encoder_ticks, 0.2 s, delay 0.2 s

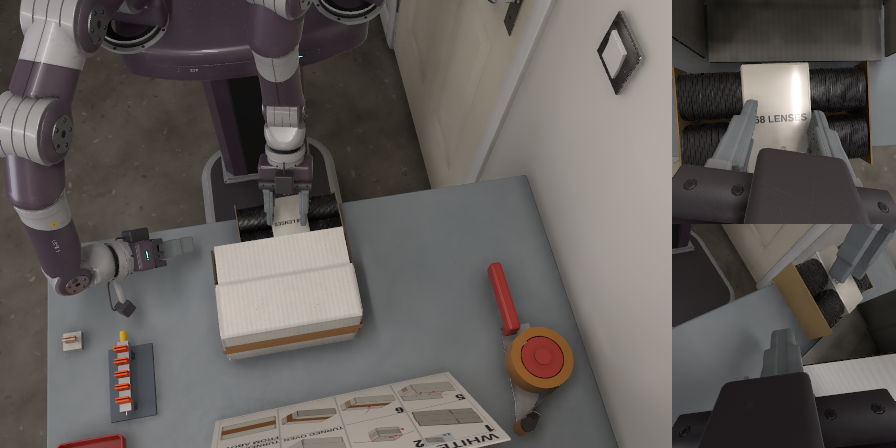R joints 21 67 24 73 -140 -67 -42, 376 -169 69, -31 76 -57, 36 65 67, 0. L joints -39 18 74 90 26 -32 2, 348 23 66, 49 -10 -86, -20 -98 0, 51. Torso joints 797. Base. Camera 895 4 1205, -41 9 -91, 18 98 1
2290,2810,2319,2878,458,1282,1567,0,1605,2251,2893,3077,2341,1678,2073,51,797,0,0,2048

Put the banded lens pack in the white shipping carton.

2291,2809,2319,2878,458,1280,1567,0,1532,2301,2846,3039,2425,1712,2051,52,797,0,0,2048
